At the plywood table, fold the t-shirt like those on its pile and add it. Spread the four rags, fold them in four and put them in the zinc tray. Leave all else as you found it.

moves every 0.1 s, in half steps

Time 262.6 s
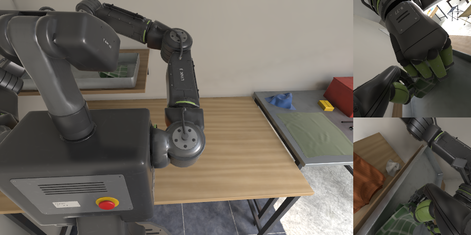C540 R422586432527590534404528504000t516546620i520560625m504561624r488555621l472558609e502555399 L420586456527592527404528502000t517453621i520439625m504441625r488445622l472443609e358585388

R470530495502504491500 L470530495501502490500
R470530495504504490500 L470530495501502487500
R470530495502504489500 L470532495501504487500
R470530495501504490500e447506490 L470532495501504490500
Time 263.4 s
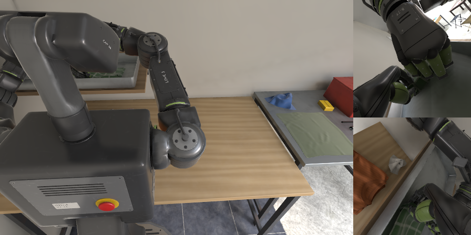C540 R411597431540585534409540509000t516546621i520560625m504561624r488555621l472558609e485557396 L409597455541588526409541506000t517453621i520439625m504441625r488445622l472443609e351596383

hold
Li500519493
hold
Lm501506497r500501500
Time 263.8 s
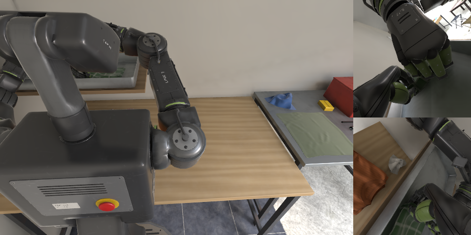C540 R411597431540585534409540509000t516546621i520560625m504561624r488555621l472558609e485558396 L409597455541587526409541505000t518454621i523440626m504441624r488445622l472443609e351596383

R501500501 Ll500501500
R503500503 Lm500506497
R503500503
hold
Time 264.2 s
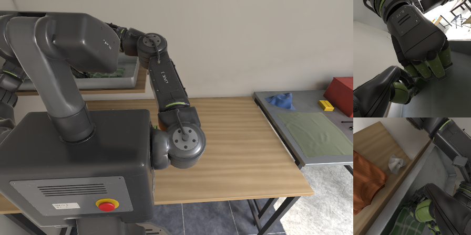C540 R411598432540585534409540509000t516546621i520560625m504561624r488555621l472558609e485558396 L409597455541587526409541505000t518454621i523440626m504441624r488446622l472444609e351596383

hold
L501502499
R500498500t502515493i500485495m501494498 Lt501482491i497517494m501505498
R499496499t501509497i500488496m501496499 L500500500t500489495i497514495m501504499r500499500l500499500
R497496497t501506498i500490497m500497499 L499498499t498503501i498505498m500499500r500494500l500494500
R497496497500500503500t500502499i500493497m500498499r500502500l500501500 L497498497t498513503i500499499m500497501r500492500
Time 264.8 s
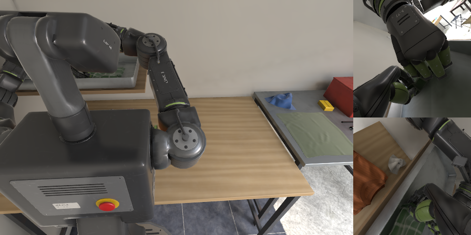C540 R410597432540585534409540509000t516545621i521560625m504561625r488555621l472558609e484558396 L409597455541587526409541506000t517455622i521440626m504441624r488444622l472442609e351596383

R496494499t499492502i500500499m500502500r500507500l500506500 L497496497500500503500t498516503i500496500m500495501r500492500l500493500
Rt499485503i500505500m500504501r500508500l500509500 L496496499t499516502i500493500m500494501r500494500l500493500
R497492497500498503500t499484503i500507501m500505501r500508500 L497492497500498503500t500509500r500495500l500494500
R498490496t499487502i500508501m500506501r500507500l500507500 L498490496499498504500t500505500i500496500m500496500r500495500l500494500
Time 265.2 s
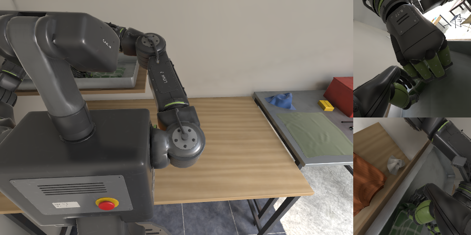C540 R409597432539586534408538508017t515532624i521564625m504564625r488564621l472566609e484558396 L407597456540588526408540505023t515473624i521435625m504435626r488435622l472433609e350596382

R498490496500500503500t500493500m500504500r500505500 L500488497t500504500i500495500m500495500r500494500l500494500
R498490496499498504500t500494500i500505500m500505500r500506500l500506500 L498488496500498506500t500504500i500495500m500495500r500495500l500495500
R496488496499498507500r500504500 L497488495500498506500t500505500i500495500m500495500r500495500l500495500
R496486496500498508500t500495500i500505500m500506500r500506500l500506500 L494484495500498508500t500505500i500496500m500496500r500496500l500496500
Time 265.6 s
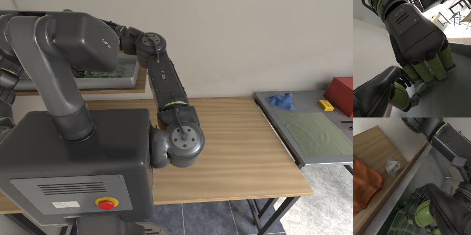C540 R408595432535587534407535507032t515523625i521570626m504570625r488571621l472573609e484557396 L406595455536589526407537504033t515477624i521429625m504429626r488428622l472426609e350594383

R494482498501496511500t500496500i500504500 L493480496499498513500t500505500i500495500m500495500r500495500l500495500
R498472496499494516500t500495500i500505500m500504500r500504500l500505500 L497470497498496517500e506462508
R502462494498494520500m500503500r500503500e527488503 L503460497498494520500t500503500m500497500e510452506
R507456493498494520500e527484500 L507454495500494518500i500499500r500499500
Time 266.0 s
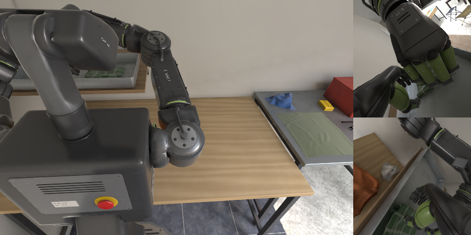C540 R406590431524591535403525503043t515518625i521576626m504576626r487576622l472578610e489556397 L404589455525593527403526501043t515482624i521424625m504424626r488424622l472422609e351586383

R509454490498494517500i500501500e527482497 L508454491500496518500i500499500r500499500l500499500
R506452487499494516500e528476493 L508450491498496517500
R506456487499494516500e525476493 L505454491499496516500
R506462490499496513500e520486496 L505462494499496513500
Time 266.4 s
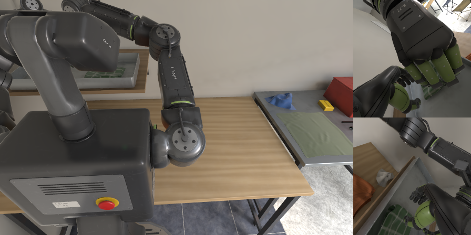C540 R406580429511593535401513498044t515517625i521577626m504577625r487577621l472579609e495551396 L405580454512596526401513497045t515483624i521423625m504423626r488423622l472421609e355577385

R507472493499496510500e511494499 L505472494499496510500
R504486496 L505484497
hold
hold
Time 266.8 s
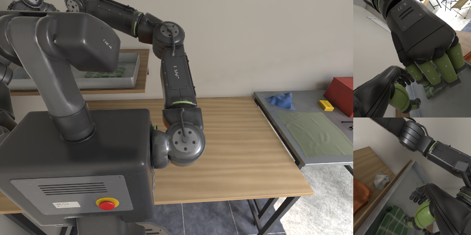C540 R407577429507594535400508496044t515517625i521577626m504577625r487577621l472579609e497549395 L405577454507596526400509496045t515483624i521423625m504423626r488423622l472421609e357573386

R503498497
hold
hold
R505498497 L505498497
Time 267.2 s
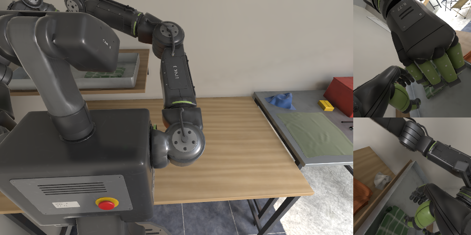C540 R407577429507594535400508497044t515517625i521577626m504577625r487577621l472579609e497549395 L405577454507596526400509496045t515483624i521423625m504423626r488423622l472421609e357573386

R507496495 L507498495
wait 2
R503498497
hold
B498499500
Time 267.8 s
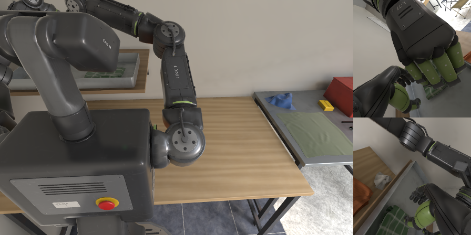C540 R407576428507594535400508497044t515517625i521577626m504577625r487577621l472579609e498549395 L405577454507596526400509496045t515483624i521423625m504423626r488423622l472421609e357573386

B491497500
B480493500
B467489500
B457485500
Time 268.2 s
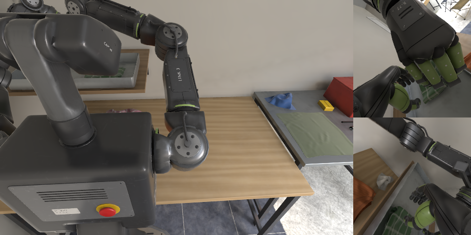C540 R410577422507594534400509497044t515517625i521577626m504577625r487577621l472579609e501549387 L408578448507596526400509496045t515483624i521423625m504423626r488423622l472421609e359573377

B449483499
B442481499
B439480500
B440479500
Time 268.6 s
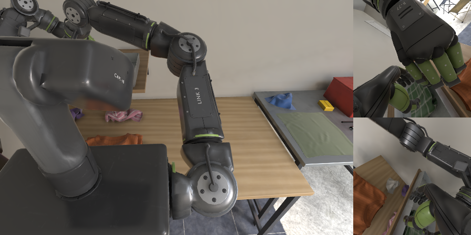C540 R420576397507594535400508497044t515517625i521577626m504577625r487577621l472579609e511549364 L419576422507596526400509496045t515483624i521423625m504423626r488423622l472421609e369573354

B443480500
B447482499
B454485499
R500500500 B464488500
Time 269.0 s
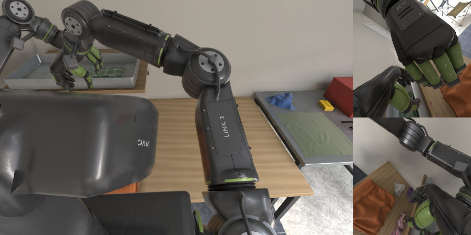C540 R430576374507594535400508497044t515517625i521577626m504577625r487577621l472579609e519549342 L428576400507596526400509496045t515483624i521423625m504423626r488423622l472421609e379573333

B475491500
B487495500
hold
hold
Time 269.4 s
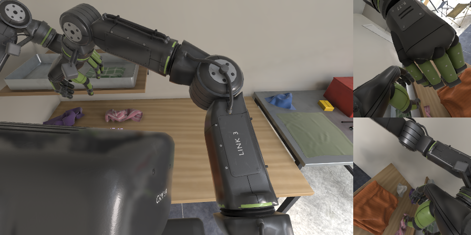C540 R433576367507593535400508497044t515517625i521577626m504577625r487577621l472579609e522550335 L431576393507596526400509496045t515483624i521423625m504423626r488423622l472421609e382573326

hold
hold
hold
hold
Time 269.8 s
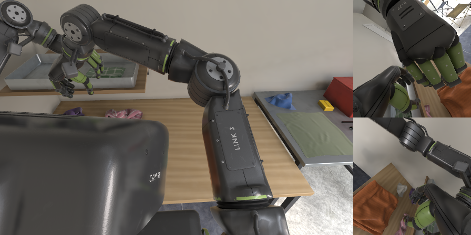C540 R432577368507594534400509497044t515517625i521577626m504577625r487577621l472579609e523549335 L430577394507596526400509496045t515483624i521423625m504423626r488423622l472421609e381573326

hold
hold
hold
hold
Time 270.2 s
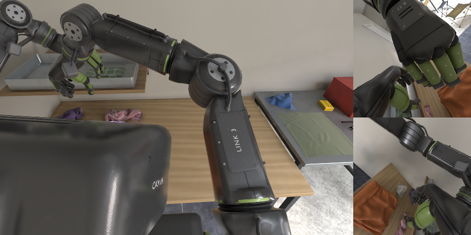C540 R432577368507594535400508497044t515517625i521577626m504577625r487577621l472579609e522549335 L431577394507596526400509496045t515483624i521423625m504423626r488423622l472421609e382573326

R504500496 L504500496
R504506496e499512501 L502506494e501510501
R504518496e497526500 L502518494e503522503
R503532497e496538499 L503532497e506534502
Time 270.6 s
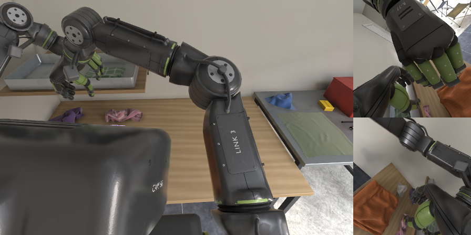C540 R432579368507594535400508497044t515517625i521577626m504577625r487577621l472579609e523552335 L431579393507596526400509496045t515483624i521423625m504423626r488423622l472421609e381576326

R503540497e497546500 L504540498e506542502
R501548499e497550503 L504548498e501548501
R503550497e499550504 L503550497e499550501
R504548498e500548503 L501548499e499548501
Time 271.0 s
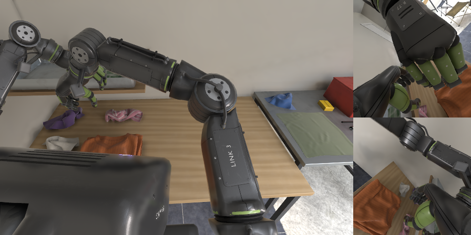C540 R432589368507594535400508497044t515517625i521577626m504577625r487577621l472579609e523561335 L431590394507596526400509496045t515483624i521423625m504423626r488423622l472421609e381586326

R504542498e499546501 L503542497e501544501
R503540497e497546500 L503540497e503544503
R503540497e497544500 L503540497e503544503
R503538497e497544500 L503538497e503542503
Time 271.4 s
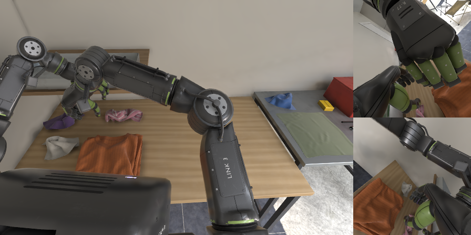C540 R432599368507594535400508497044t515517625i521577626m504577625r487577621l472579609e523571335 L431599394507596526400509496045t515483624i521423625m504423626r488423622l472421609e381595326

R503538497e497544500 L503538497e501540501
R503540497e497544500 L503540497e501542501
R501542499e497544500 L503540497e501544501
R501538499e497542500 L503536497e503540503
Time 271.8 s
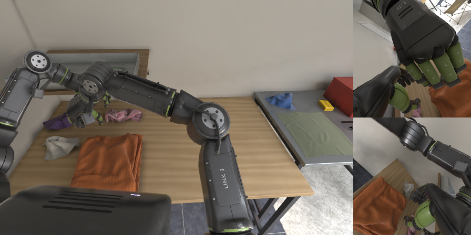C540 R432608368507594535400508497044t515517625i521577626m504577625r487577621l472579609e523580335 L431608393507596526400509496045t515483624i521423625m504423626r488423622l472421609e381605326

R503536497e497542500 L504536498e503538503
R504538498e499544501 L504538498e501540501
R504536498e497542500 L503536497e501540501
R503536497e497542500 L501536499e501540501
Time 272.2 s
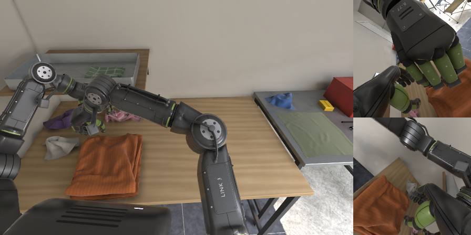C540 R432617368507594535400508497044t515517625i521577626m504577625r487577621l472579609e523589335 L431617393507596526400509496045t515483624i521423625m504423626r488423622l472421609e381613326

R503538497e497542500 L501538499e501540501
R501538499e497542500 L503536497e501540501
R501530499e496538499 L503530497e504536501
R503518497e496528496 L503520497e506526502
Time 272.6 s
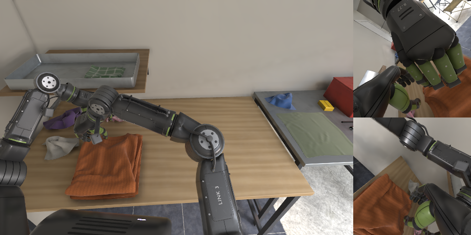C540 R432625368507594535400508497044t515517625i521577626m504577625r487577621l472579609e523597335 L431625393507596526400509496045t515483624i521423625m504423626r488423622l472421609e381621326

Re497516497
hold
hold
R501502499
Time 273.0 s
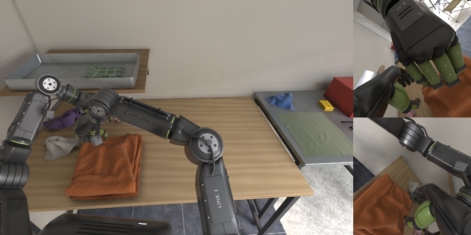C540 R432626368507594535400508497044t515517625i521577626m504577625r487577621l472579609e522599335 L431626393507596526400509496045t515483624i521423625m504423626r488423622l472421609e382623326

hold
L501500499
R513500498496504502500 L494500498499496499500
R523504499492510503500 L484502494496490499500t500499500i500501500m500501500r500501500l500501500
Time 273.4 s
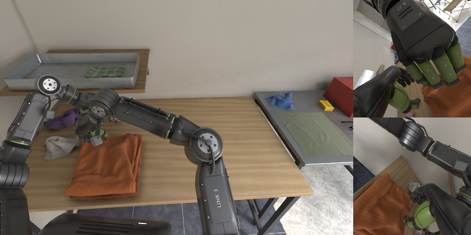C540 R433626368507594533400508498044t515517625i521577626m504577625r487577621l472579609e523599335 L430626393507596526401509495045t515483624i521423625m504423626r488423622l472421609e381623326

R535508499486518504500 L473506492494484498500
R545512500480524504500i500499500 L464510489490480496500t500498500i500502500m500502500r500502500l500502500
R551512500478528507500 L457514488488476495500t501496500r500501500l500501500
R552512501479528508500m500499500r500499500l500499500 L455514490490476496500t500499500r500501500l500501500
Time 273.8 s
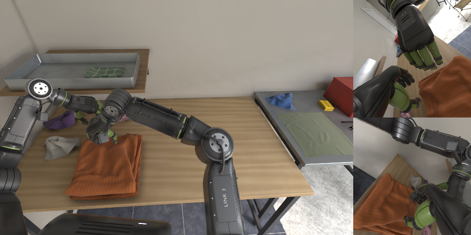C540 R441629368507598519401505514044t515517625i521576626m504577625r487577621l472579609e532601337 L422629392507598520403511480041t515481624i521425625m504425626r488424622l472422609e375626322

R552512501479528508500e552504501 L455514490490476496500
R552512501479528508500t500501500 L454514491490476496500t500500501i500501500m500501500r500501500l500501500
R552512501479530508500 L453518493490476496500t500496500i500502500m500502500r500501500
R551514503481530510500 L453518493490476496500t500499500m500501500r500502500l500501500
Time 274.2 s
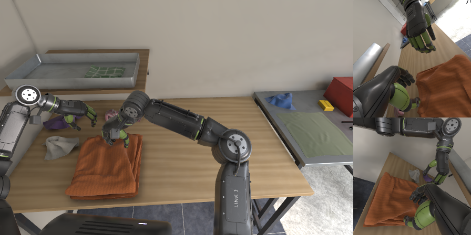C540 R452632368503600503406502534043t515518625i521576626m504576625r487576621l472578609e543602337 L412632390506599514408511462039t515480625i521426625m504426626r488425622l472423609e369628317

R551514503479530511500 L453518493490474496500r500501500
R552512501482530511500t500501500i500499500m500499500r500499500 L453518493491474498500t500501500m500501500r500501500l500501500e474504475
R552510501484530512500 L453520493493476499500
R552510501485530511500l501499500e556508485 L450520493494476498500i500499500r500501500l500501500
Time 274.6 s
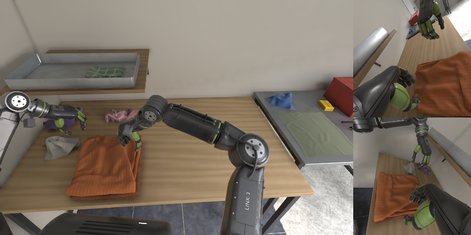C540 R463635368494599490416500554042t515519625i521575626m504575625r488576622l472578609e556605335 L401637389507599509417510444037t515479624i521427625m504427625r488426622l472424609e364630311

R552512501485530511500e556508483 L449524495496474499500t500499500i500501500
R551512500487530512500t500501500i500499500m500499500r500499500e555508480 L449524497496474499500
R551512500489532512500 L450526496497474500500i500501500
R552512501489532512500l500499500 L449526497499474501500i500499500l500501500
